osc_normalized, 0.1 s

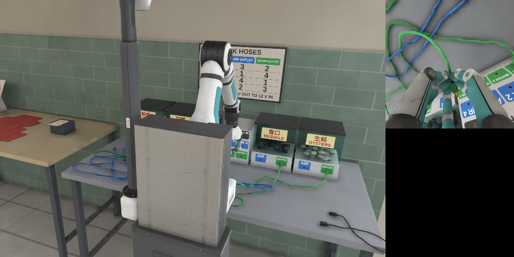R 543 8 131, 14 -1 -99, 99 3 14, 13, tips 0 -13 146, 12 -1 145, 12 12 146, -12 7 144, -4 -3 140. Base. Camera -824 -307 751, 88 34 -34, 37 -93 2

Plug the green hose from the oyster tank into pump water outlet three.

[0.080, 0.071, -0.105, -0.011, -0.019, 0.090, 1.00, 0.000, 0.000, 0.000, 0.000, 0.000, 0.000, 0.000, 0.000, 0.000, 0.000, 0.000, 0.000, 0.000, 0.000, 0.000, 0.000, 0.000, 0.000]
